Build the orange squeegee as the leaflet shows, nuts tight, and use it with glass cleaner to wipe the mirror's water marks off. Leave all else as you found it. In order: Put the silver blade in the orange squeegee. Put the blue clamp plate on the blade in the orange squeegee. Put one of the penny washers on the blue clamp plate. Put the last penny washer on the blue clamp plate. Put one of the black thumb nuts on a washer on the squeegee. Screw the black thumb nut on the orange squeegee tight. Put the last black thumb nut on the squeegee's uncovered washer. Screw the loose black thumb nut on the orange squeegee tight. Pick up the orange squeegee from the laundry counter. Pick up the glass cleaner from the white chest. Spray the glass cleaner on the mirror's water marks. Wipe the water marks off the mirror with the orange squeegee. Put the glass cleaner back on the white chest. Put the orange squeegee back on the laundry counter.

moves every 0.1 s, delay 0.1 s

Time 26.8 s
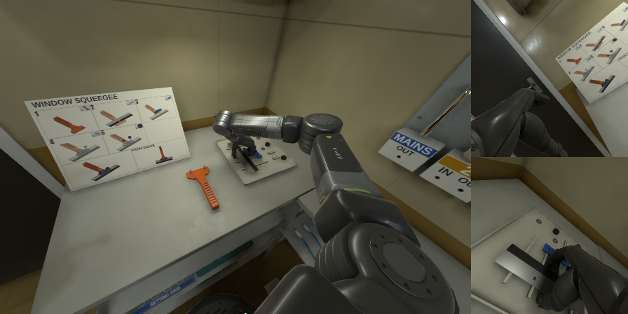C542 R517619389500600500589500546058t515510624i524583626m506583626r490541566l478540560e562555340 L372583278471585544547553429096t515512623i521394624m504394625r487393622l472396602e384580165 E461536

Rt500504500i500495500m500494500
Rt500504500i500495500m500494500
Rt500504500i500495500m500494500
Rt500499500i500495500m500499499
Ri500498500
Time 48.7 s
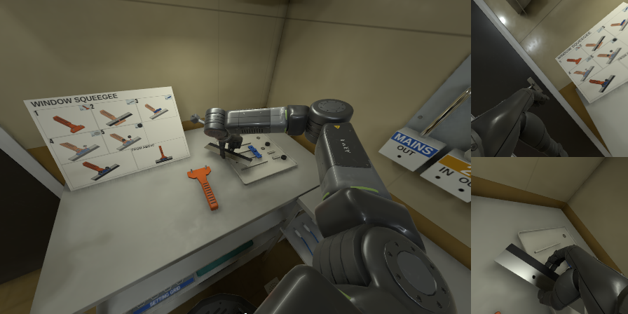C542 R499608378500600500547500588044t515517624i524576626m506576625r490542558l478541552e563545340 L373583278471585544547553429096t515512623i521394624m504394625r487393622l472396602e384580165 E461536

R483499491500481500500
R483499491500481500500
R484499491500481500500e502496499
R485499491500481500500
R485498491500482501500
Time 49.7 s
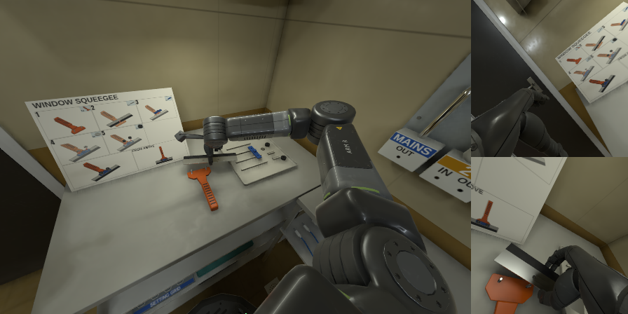C542 R481609370500600501480499598044t515516624i524575625m506576625r490542558l478541552e565546339 L372584279471585544547553429096t515512623i521394624m504394625r487393622l472396602e384580166 E461536

R479504489500487501500e488500503
R477505488500489501500e485497503
R478506488500490500500e485499503
R486502492500493500500e490501502
hold
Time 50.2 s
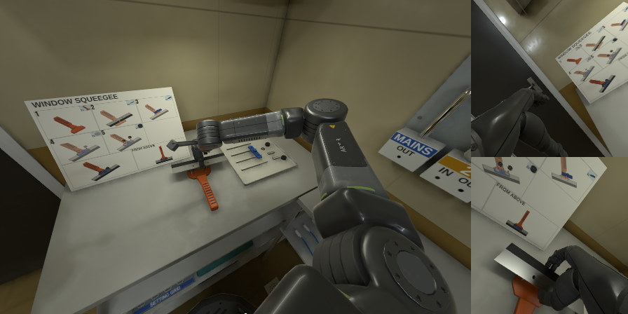C542 R470611365499600501457499590044t515516624i523575625m506575625r490542558l478541552e559545341 L372583279471585544547553429096t515512623i521394624m504394625r487393622l472396602e384580166 E461536

R501499500
hold
R501499499
hold
R501501499500501500500
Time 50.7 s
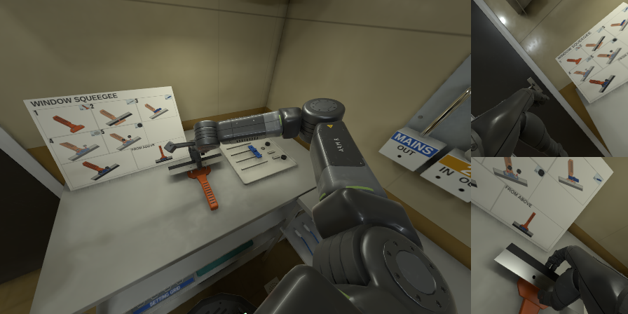C542 R469611363500600501455499589044t515516624i523575625m506575625r490542558l478541552e559545341 L373583278471585544547553429096t515512623i521394624m504394625r487393622l472396602e384580165 E461536

R502504500501502500500
R502506500501502500500
R502505500
R501503499500501500500
R501502500
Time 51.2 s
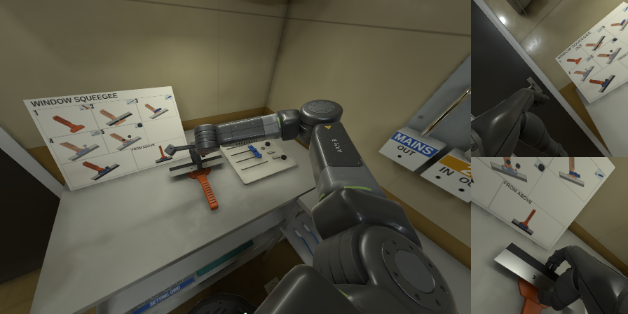C542 R470614364500600501457499590044t515516624i523575625m506575625r490542558l478541552e558546341 L373583278471585544547553429096t515512623i521394624m504394625r487393622l472396602e384580165 E461536

R501502499
hold
hold
hold
R500502500
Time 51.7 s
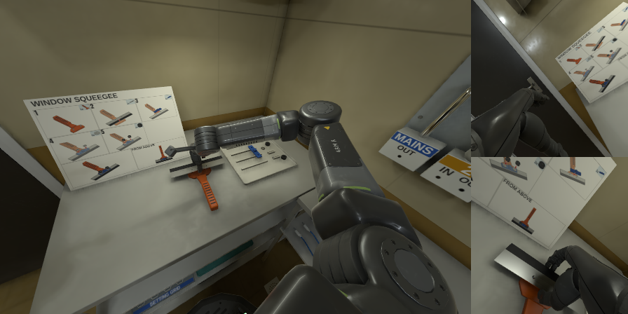C542 R470615363500600501458499591044t515516624i523575625m506575625r490542558l478541552e558547341 L373583278471585544547553429096t515512623i521394624m504394625r487393622l472396602e384580165 E461536

R500505500t501506500i500497500m500498500
Rt500502500i500499500m500499500
R501501499t500499500i500501500m500501500
Rt500499500i500501500m500501500
Rt500498500i500502500m500502500
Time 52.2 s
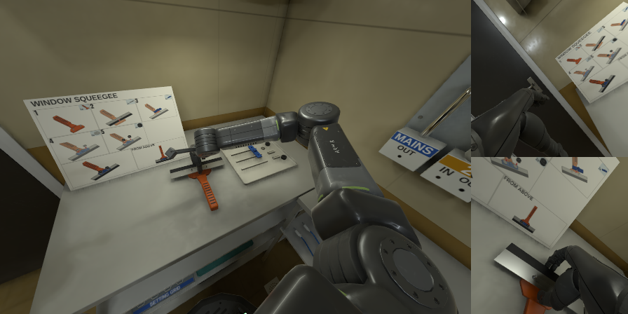C542 R470617363500600501458499591047t515515624i524576626m506576625r490542558l478541552e558548341 L373583278471585544547553429096t515512623i521394624m504394625r487393622l472396602e384580165 E461536

Rt500498500i500503500m500503500
Rt500494500i500508500m500507500r500500502l500499501
Ri500508500m500507500r500500504l500500503
Rr500499503l501498505
Rm500503500l500499503
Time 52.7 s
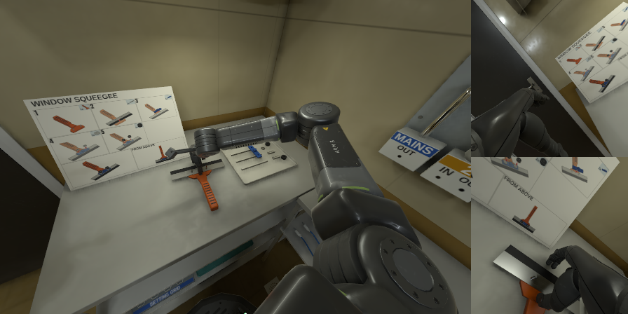C542 R470617363500600501458499591060t515509624i524585626m507584625r490542561l478541555e558548341 L373583278471585544547553429096t515512623i521394624m504394625r487393622l472396602e384580165 E461536

R501498500r500500502
R501491500r500500502l500500502
R501483500
R500477499r500500502
R500476499l500500502
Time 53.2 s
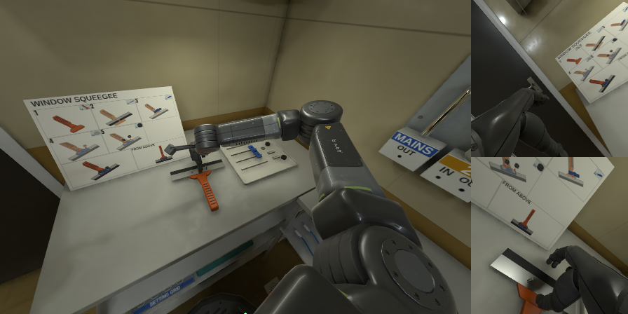C542 R470613364500600501458499591062t515508624i524585626m507585625r490541563l478540558e558547341 L373583278471585544547553429096t515512623i521394624m504394625r487393622l472396602e384580165 E461536

R500477499r500500502e502487498
R501480499l501500501
R501486499r500499501
Rr500499501
Rl500499500
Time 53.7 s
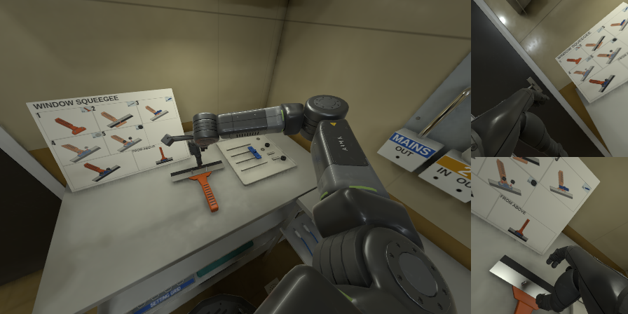C542 R469605364500600501458499591062t515508624i524585626m507585625r490541565l479540559e559543341 L372584279471585544547553429096t515512623i521394624m504394625r487393622l472396602e384580166 E461536

hold
hold
Rt500498500i499503500m499495499
Rt500491501i497510501m498479490
Rt500484500i494516499m499465472
Rt500483499i494516498m500466457
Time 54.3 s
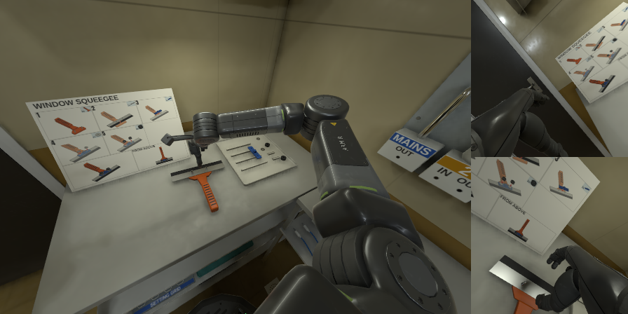C542 R469605364500600501458499591063t515506625i523590626m505578623r490540566l479539559e559543341 L372584279471585544547553429096t515512623i521394624m504394625r487393622l472396602e384580166 E461536

Rt500488498i495510498m503480465
hold
Rm500498493
Rm500500494
R503499501500501500500t500502501i499498501
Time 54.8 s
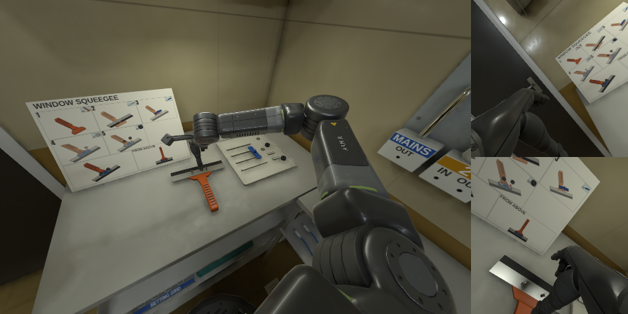C542 R470605364500600501458499591071t515488623i516604624m506543579r490540566l479539559e559543341 L372584279471585544547553429096t515512623i521394624m504394625r487393622l472396602e384580166 E461536

R513500506500505500500t500508501i499492501
R526501513500510500500t500512501i500488501
R535501517500514500500t500514501i500487500
R538501519500516500500i500489500
R533501516500517500500i500489500
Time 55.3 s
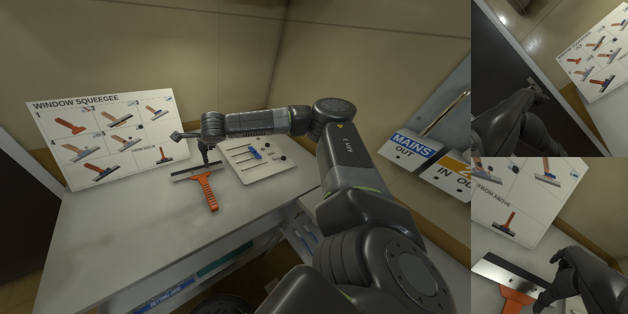C542 R478605368500600501469499595054t515499625i515591626m506544574r490540566l479539559e565544339 L372584279471585544547553429096t515512623i521394624m504394625r487393622l472396602e384580166 E461536

R526501513500518500500t500502498i500488500e507499498
R521501511500519500500t500507499i500489500
R520500510500519499500t500510500i500489500
R521499510500519499500t500511500i500495500
R522500510500519500500t500511500i500495500
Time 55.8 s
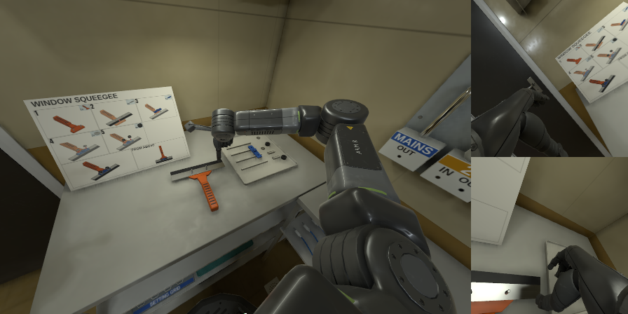C542 R492605375500600501502499600034t515510624i515574626m506544574r490540566l479539559e570544338 L373583278471585544547553429096t515512623i521394624m504394625r487393622l472396602e384580166 E461536

R523501511500520500500t500510500
R523500511500520500500t500500499i500496499
R523500511500520500500t500504499i500492498m500500498r500500498l500501498
R524499511500519500500t500503500i499500500m500500501r499500500l500501500e502498499
R524499511500519500500t500503500i500499500m500500501
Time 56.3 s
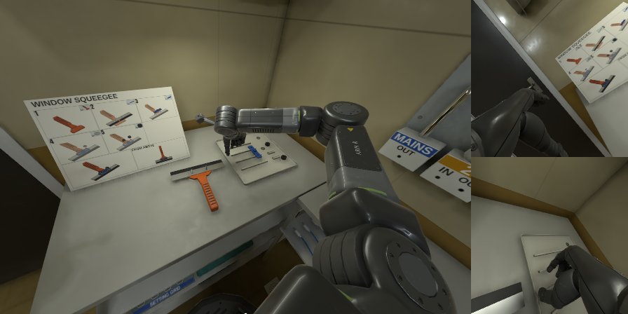C542 R505606382500600500540500592019t515521624i515566624m506544573r490540565l479539558e571545337 L372583278471585544547553429096t515512623i521394624m504394625r487393622l472396602e384580165 E461536

R525498512500520500500t500506499i501496499m500500498r500501498l500500499
R525500512500520499500t500499500i500501500m500500501r500500501l500499501
R524499512500519500500t500501501i500503501m500500501
R523500511500519500500i499505501
R522500510500519500500
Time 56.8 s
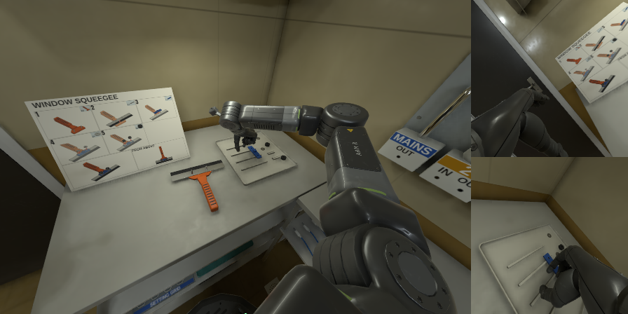C542 R517606389500600500569500573017t515524624i515568625m506543574r490540566l478539560e571546337 L372584279471585544547553429096t515512623i521394624m504394625r487393622l472396602e384580166 E461536

R523501511500517500500
R526501513501514500500e503498499
R528503513501512500500e504499499
R526503512500511500500
R516502507500508500500
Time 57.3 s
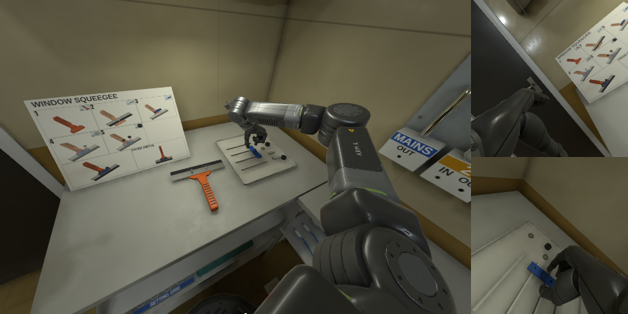C542 R529607394500600500585500553017t515525625i515569625m506544575r490540566l478539560e572546337 L373583278471585544547553429096t515512623i521394624m504394625r487393622l472396602e384580165 E461536

R506500502
hold
hold
hold
R500506498
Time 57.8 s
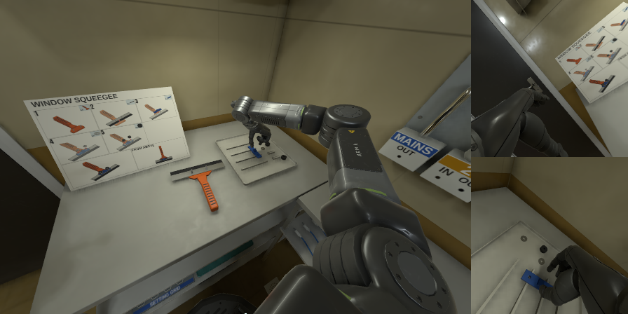C542 R533608396500600500588500547017t515525625i515569625m506544575r490540566l478539560e573547337 L372583278471585544547553429096t515512623i521394624m504394625r487393622l472396602e384580165 E461536

R499514496
R499517496
R499514498
R500508499500499500500
hold
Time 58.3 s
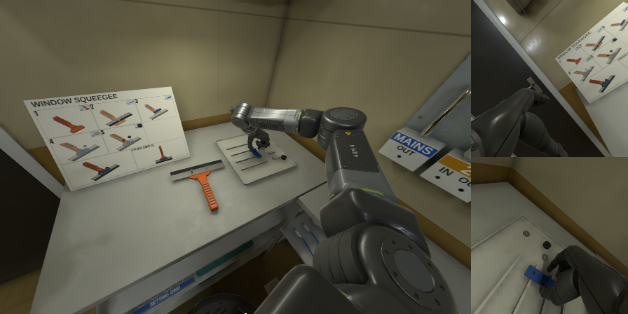C542 R532615396500600500588500547017t515525625i515569625m506544575r490540566l478539560e572549337 L372583278471585544547553429096t515512623i521394624m504394625r487393622l472396602e383580165 E461536

hold
Rt500505500i500497500
Rt500507500i500495500
hold
Rt499506500i500495500
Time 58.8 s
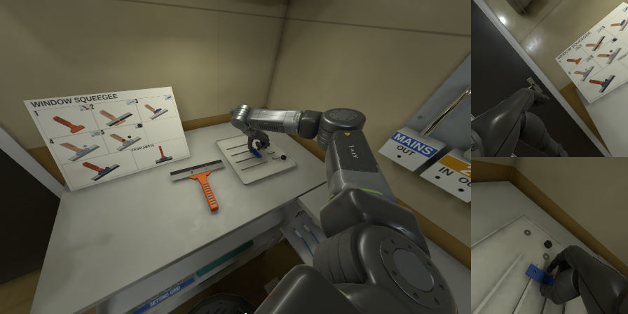C542 R533615395500600500588500548010t515530625i515566625m506544574r490540566l478539560e572549337 L372583278471585544547553429096t515512623i521394624m504394625r487393622l472396602e383580165 E461536

Rt499505500i500495500
Rt500505500i501495500
Rt500501500i500494500
Rt500500499i500494500
Rt501506498i501496498m500500499r500500499l501500499
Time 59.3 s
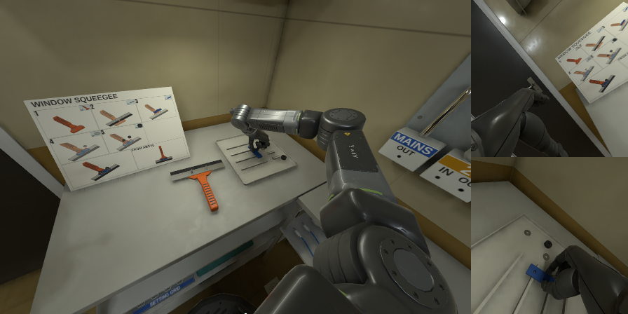C542 R532615396500600500588500548004t515534625i515561626m506544574r490540566l478539560e572549337 L372583278471585544547553429096t515512623i521394624m504394625r487393622l472396602e383580166 E461536

Rt501512497i501493497m500500497r500500498l501501498
R500499499t502516495i502491496r500500497l501501497
R500495499t501514496m500500497r500500497
R500491499t501512496i502489496m500500497r500500497l501500497
R501489499m500500497r500500497
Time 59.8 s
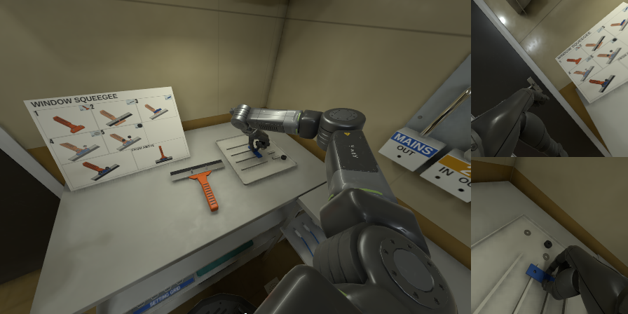C542 R532615395500600500588500548001t515536624i516561625m506544572r490540563l479540557e572549337 L372583278471585544547553429096t515512623i521394624m504394625r487393622l472396602e383580165 E461536

R501488499m500500497r500500497l500500498
R500484499m500500497r500500497l500500498
R500481500
R500486500m500500497r500501497l500501498
R501494499
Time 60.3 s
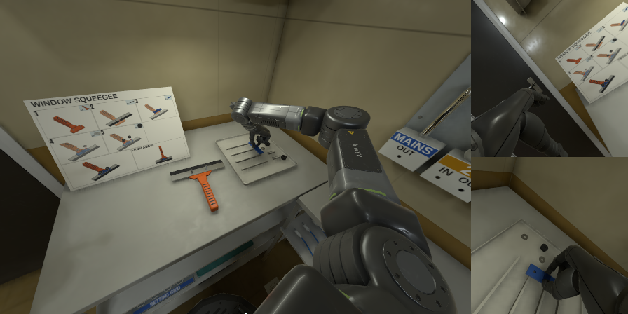C542 R532608395500600500588500548001t515536624i516561625m507544567r490540559l479540554e573547337 L372583278471585544547553429096t515512623i521394624m504394625r487393622l472396602e383580165 E461536

Rm500500497l500501498
hold
R498498498m500501498r500501499l500501499
R488497492500495500500
R476496485500490500500e494495502
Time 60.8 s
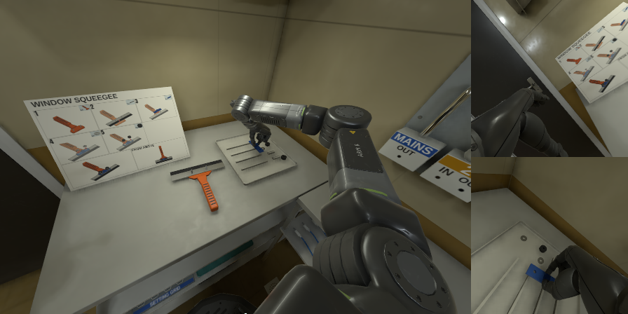C542 R532607395500600500588500548001t515537624i516561625m507544563r490541557l478541552e573547337 L372583278471585544547553429096t515512623i521394624m504394625r487393622l472396602e383580165 E461536

R467496480500486500500r499502499
R464496478500484500500
R470496481500483500500
R477497485500483500500
R480498487499482500500
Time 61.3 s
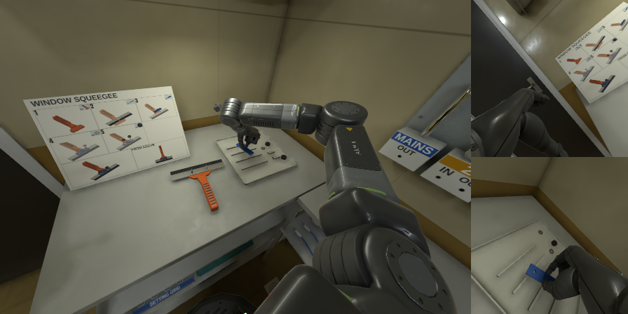C542 R516605386501600500572499570001t515537624i516561625m507545563r489543556l478542551e570545338 L373583278471585544547553429096t515512623i521394624m504394625r487393622l472396602e384580165 E461536

R480499488499481500500
R480499488500481501500e502497499
R480499488500480501500e501495499
R479498487500480500500
R479499486500480500500
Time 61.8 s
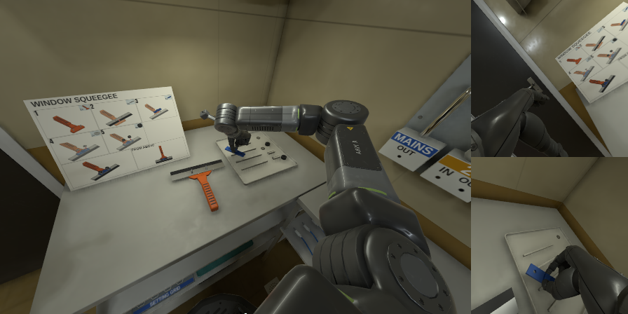C542 R506605381500600500547500588001t515537624i516561625m507545563r489543556l478542551e570544338 L372583278471585544547553429096t515512623i521394624m504394625r487393622l472396602e384580165 E461536

R478499486500481501500
R479499487499481501500
R478499486499481500500
R477499486500481500500
R477499485500480500500
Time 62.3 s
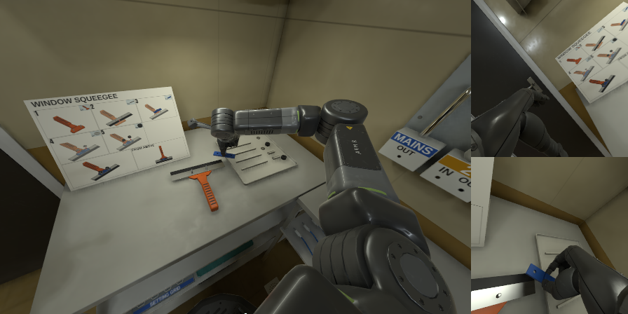C542 R495605374501600499514501599001t515537624i516561625m507545563r489543556l478542551e569544338 L372583278471585544547553429096t515512623i521394624m504394625r487393622l472396602e384580166 E461536

R478499486500480501500
R480500487500481501500e496498501
R480501487500481500500e496497501
R478502486500484500500e492498502
R475501485500487501500
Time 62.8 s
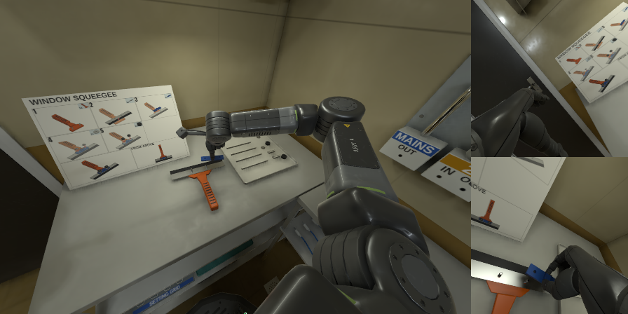C542 R482606366501600499476501597001t515537624i516561625m507545563r489543556l478542551e566543339 L373583278471585544547553429096t515512623i521394624m504394625r487393622l472396602e384579165 E461536

R475506484499488501500
R477507486500489500500
R486505491500493500500
hold
hold
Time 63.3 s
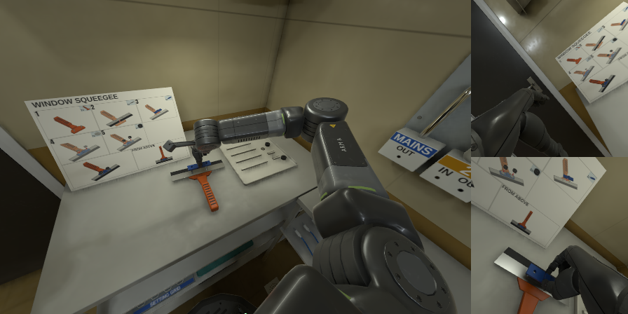C542 R472609360501600499459501591001t515537624i516561625m507545563r489543556l478542551e560545340 L372584279471585544547553429096t515512623i521394624m504394625r487393622l472396602e384580166 E461536

Rt502511497
hold
R500499500
R500500499
R501501498500502501500
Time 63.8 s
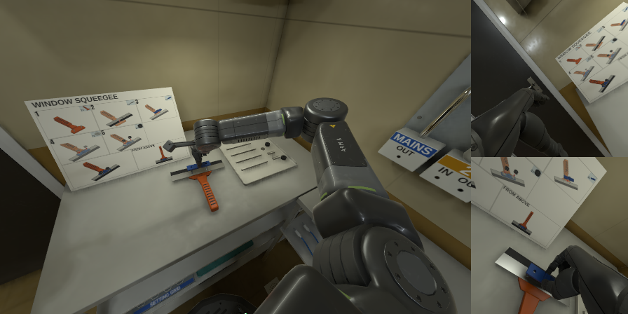C542 R472609361501600499459501591002t515536625i516560625m507545563r489543556l478542551e560545341 L372583279471585544547553429096t515512623i521394624m504394625r487393622l472396602e384580166 E461536

R502502497500503501500
R502503497500504500500
R502503497500503500500
R501503498
R501503499
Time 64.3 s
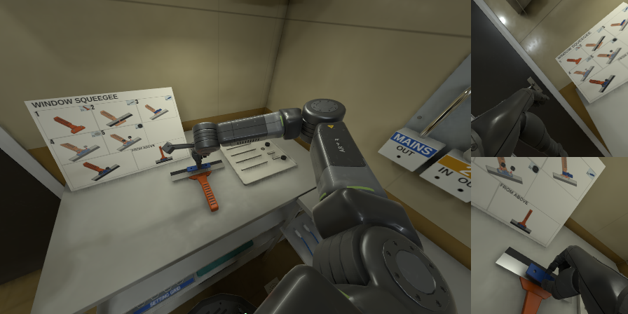C542 R472611359500600499464501593002t515536625i516560625m507545563r489543556l478542551e559546341 L372583279471585544547553429096t515512623i521394624m504394625r487393622l472396602e384580166 E461536

R501503499
R501502499
R501501500
hold
hold
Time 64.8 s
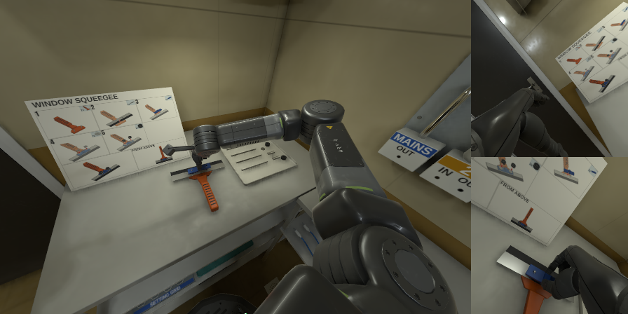C542 R472612359500600499464501593002t516536625i516560625m507545563r489543556l478542551e559546341 L372583279471585544547553429096t515512623i521394624m504394625r487393622l472396602e384580166 E461536

hold
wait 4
R502496500
R502493500
R501491499
R500491499
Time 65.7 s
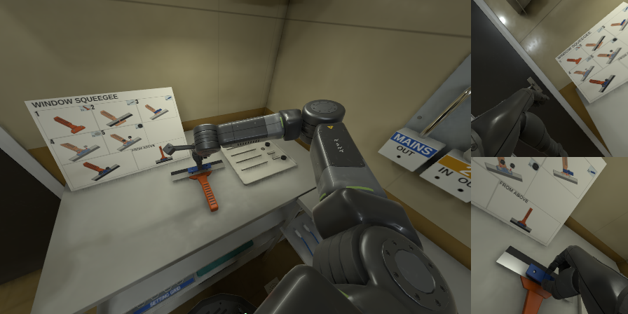C542 R472611360500600499464501593002t516536625i516560625m507545563r489543556l478542551e559546341 L372583279471585544547553429096t515512623i521394624m504394625r487393622l472396602e384580166 E461536

R500493499
hold
hold
hold
R501503500501498500500
R501506501501496500500e502500500
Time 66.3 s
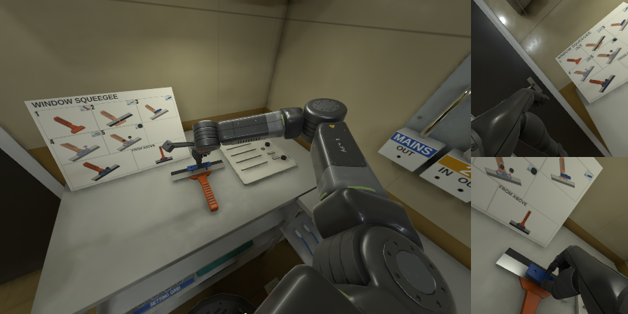C542 R472609359500600499464501593002t516536625i516560625m507545563r489543556l478542551e559545341 L372583279471585544547553429096t515512623i521394624m504394625r487393622l472396602e384580166 E461536

R502506501
R501504500
R501502499
R501503499
hold
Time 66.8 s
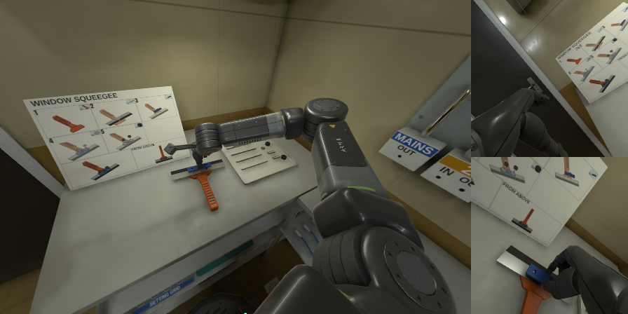C542 R472611360500600500461500592002t516536625i516560625m507545563r489543556l478542551e560545340 L373583278471585544547553429096t515512623i521394624m504394625r487393622l472396602e384580165 E461536

hold
hold
R500502499
R500506499
R501508500
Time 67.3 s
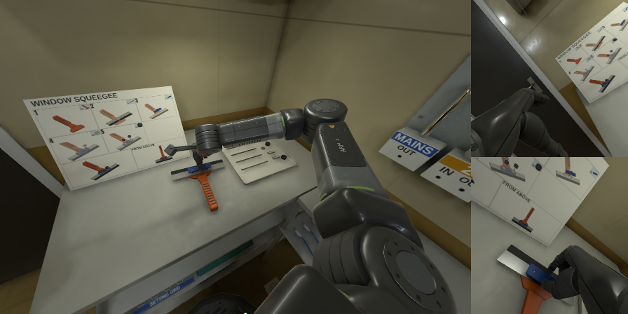C542 R472612360500600500461500592002t516536625i516560625m507545563r489543556l478542551e560546340 L373583278471585544547553429096t515512623i521394624m504394625r487393622l472396602e384580165 E461536

R501508500t500508497i501491497
Rt500503499i500497499
Rt500499500i500501500
Rt500499500i500502500
Rt500498500i500502500
Rt500498500i500502500
